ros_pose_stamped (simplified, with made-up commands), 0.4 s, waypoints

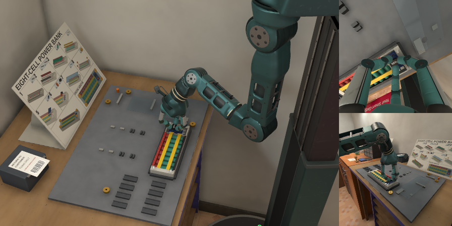R 325 -190 58, 0 -13 -99, -98 -21 2, 15, tips 0 -17 153, 12 7 152, -14 8 153. Base. Camera 376 1035 1267, -2 -73 -68, -100 3 0
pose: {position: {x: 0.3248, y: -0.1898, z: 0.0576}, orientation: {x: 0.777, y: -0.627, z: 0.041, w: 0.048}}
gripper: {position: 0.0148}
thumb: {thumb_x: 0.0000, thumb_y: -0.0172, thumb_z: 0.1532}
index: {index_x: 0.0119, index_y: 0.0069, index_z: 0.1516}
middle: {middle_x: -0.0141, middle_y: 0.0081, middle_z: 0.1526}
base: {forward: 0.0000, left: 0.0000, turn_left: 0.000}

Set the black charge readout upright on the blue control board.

pose: {position: {x: 0.3244, y: -0.1861, z: 0.0486}, orientation: {x: 0.767, y: -0.627, z: 0.093, w: 0.102}}
gripper: {position: 0.0001}
thumb: {thumb_x: 0.0000, thumb_y: -0.0129, thumb_z: 0.1511}
index: {index_x: 0.0091, index_y: 0.0050, index_z: 0.1503}
middle: {middle_x: -0.0096, middle_y: 0.0054, middle_z: 0.1506}
